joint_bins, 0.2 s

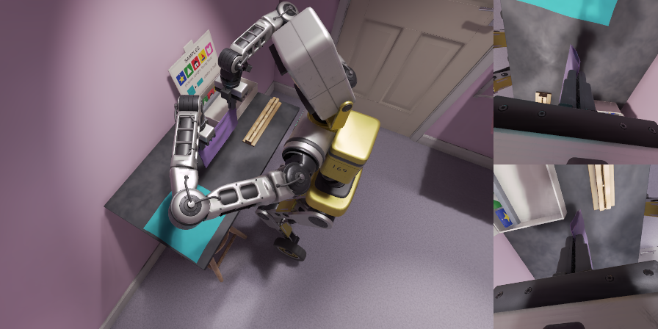R joints 116 17 -94 100 -69 89 -7, 384 -6 206, 7 1 -100, -100 2 -7, 2. L joints 119 52 -98 114 109 -94 -30, 389 203 206, 7 0 -100, 100 -3 7, 2. Torso joints 329. Base. Camera -10 542 933, 26 -41 -87, -88 -47 -4

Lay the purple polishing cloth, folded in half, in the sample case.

132 149 119 133 116 125 111 0 129 101 123 113 121 144 137 5 127 128 128 128
